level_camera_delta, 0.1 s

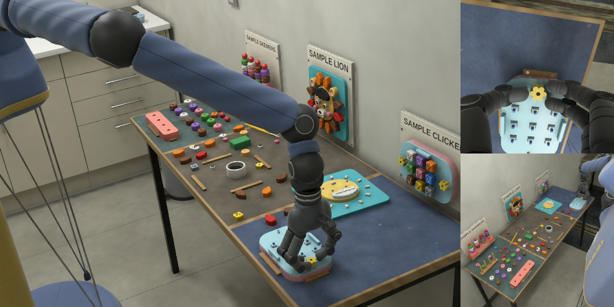R 94 901 1166, 0 100 0, -88 0 -48, 25, tips 0 -25 159, 15 23 160, -15 23 160. Base. Camera 1735, -5 45 89, 99 11 0

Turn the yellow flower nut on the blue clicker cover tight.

R500500500500500500493t500505500i500495500m500495500 B500500500
